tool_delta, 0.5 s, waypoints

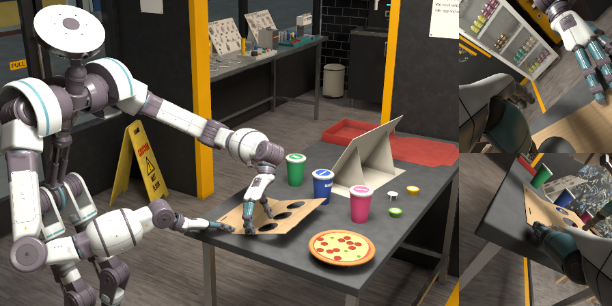R -116 1095 1790, 26 97 -2, 80 -20 57, 35, tips 72 128 92, 38 177 119, 6 189 126. L 91 978 1785, 19 97 -17, 58 3 81, 119, tips 22 13 152, 30 -128 154, 6 -130 154. Base. Camera 1878, -1 37 93, 100 2 0

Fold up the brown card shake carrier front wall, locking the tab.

R500493513509500499485t501500500i501483516m500495505 L484491499486514471461t500476501i500523501m500519500 B500500500
